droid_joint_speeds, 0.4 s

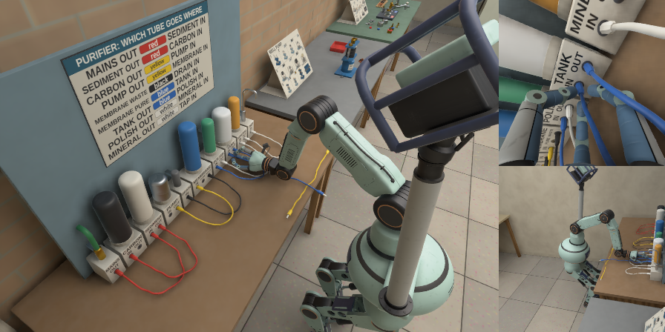R joints 16 48 109 -18 -69 -165, 641 -127 841, 99 1 -17, -17 14 -98, 20, tips 0 -17 144, 16 9 147, -16 10 146. Torso joints 204. Base. Camera 48 754 1766, 37 -63 -68, -86 -51 0

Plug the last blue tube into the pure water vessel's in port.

[0.00, 0.00, 0.00, 0.00, 0.00, 0.00, 0.69, 0.000, -0.069, 0.005, 0.000, 0.000, 0.000, 0.000, 0.000, 0.000, 0.000, -0.001, 0.000, 0.000]
